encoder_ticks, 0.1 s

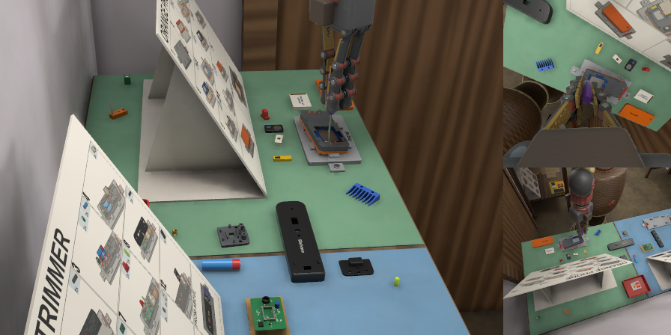R joints 44 9 38 101 -1 32 -60, 375 -340 916, -1 0 -100, 28 -96 0, 14. Torso joints 246. Base. Camera 839 571 1418, -29 -80 -53, -94 33 2
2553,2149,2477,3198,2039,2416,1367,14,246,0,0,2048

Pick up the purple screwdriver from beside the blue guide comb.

2555,2151,2477,3196,2048,2415,1357,5,246,0,0,2048
